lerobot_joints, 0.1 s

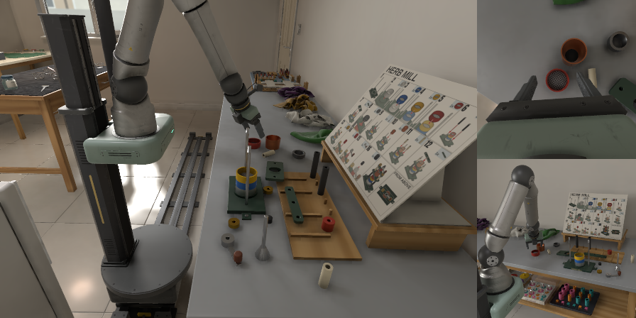R joints 44 27 45 136 73 0 66, 474 43 868, 41 29 -87, 58 -81 0, 80. Torso joints 485. Base. Camera 398 -891 1240, 2 88 -47, 100 -1 3
{"j1.pos": 43.6, "j2.pos": 27.4, "j3.pos": 44.9, "j4.pos": 136.4, "j5.pos": 72.6, "j6.pos": 0.5, "j7.pos": 65.7, "grip.pos": 73, "t1.pos": 484.5, "forward.pos": 0.0, "left.pos": 0.0, "turn_left.pos": 0.0}

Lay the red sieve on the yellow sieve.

{"j1.pos": 45.7, "j2.pos": 29.5, "j3.pos": 47.3, "j4.pos": 136.5, "j5.pos": 70.6, "j6.pos": -1.6, "j7.pos": 66.5, "grip.pos": 73, "t1.pos": 483.9, "forward.pos": 0.0, "left.pos": 0.0, "turn_left.pos": 0.0}
